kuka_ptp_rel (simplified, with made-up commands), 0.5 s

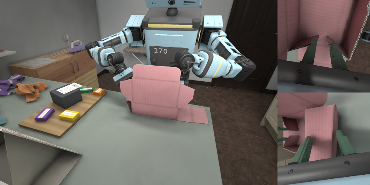R joints 83 53 -72 117 70 -48 51, 499 -124 934, 37 60 -71, 29 -80 -52, 54. L joints 88 27 -68 101 72 -98 -22, 485 93 921, 3 -10 -99, -100 -1 -2, 30. Torso joints 443. Base. Camera 1114 113 1305, -83 -27 -49, -31 95 -1

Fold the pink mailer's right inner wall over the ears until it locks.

R: PTP_REL {A1 0.31, A2 -3.19, A3 -0.65, A4 -0.43, A5 -8.24, A6 -1.73, A7 3.03}
L: GRIP(30.1)
